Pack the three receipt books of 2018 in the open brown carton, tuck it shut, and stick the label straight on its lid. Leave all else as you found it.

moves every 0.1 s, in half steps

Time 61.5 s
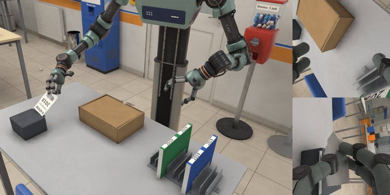C530 R400641502502529404475407471000t500499643i512505645m488508646e436594620 L540625481434574512574567494088t500553645i512449647m488447647e626597537

R610488504495500496500t500517490i500485492m500483491
R617492503495500496500m500482491
R617494503496500497500
R618494505495500496500
R615494504495500496500
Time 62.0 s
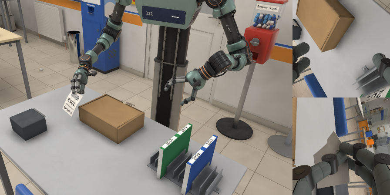C530 R429639503502526403472407475000t500499643i512505645m488508646e454599629 L541625481434574512574567494088t500553645i512449647m488447647e626597537

R617496503495498496500
R617496503496498497500
R615494504496500497500t500518489i500483490m500480489
R609494505497500495500t500516490i500484491m500482490
R601496505t500518489i500483490m500480489
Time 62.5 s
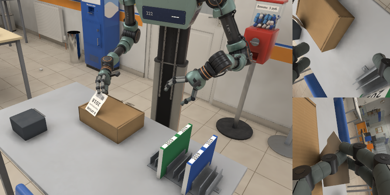C530 R459639504502523403468408478000t500499643i512505645m488508646e484601631 L541625481434574512574567494088t500553645i512449647m488447647e626597537

R578498504498498497500t500517490i500484491m500481489
R549496502i500483491m500480489
R524498502m500481489
Rt500516491i500484492m500481490
hold
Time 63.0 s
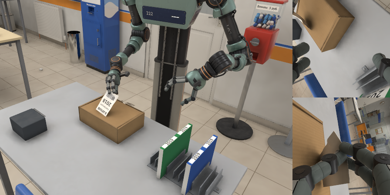C530 R468638504503522403468408478000t500499643i512505646m488508646e499599629 L541625481434574512574567494088t500553645i512449647m488447647e626597537

hold
hold
hold
hold
hold
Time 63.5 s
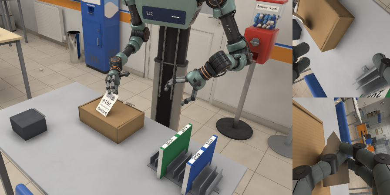C530 R468638504503522403468408478000t500499643i512505646m488507646e498599629 L541625481434574512574567494088t500553645i512449647m488447647e626597537

R497500504
hold
hold
hold
R504512503501500497500
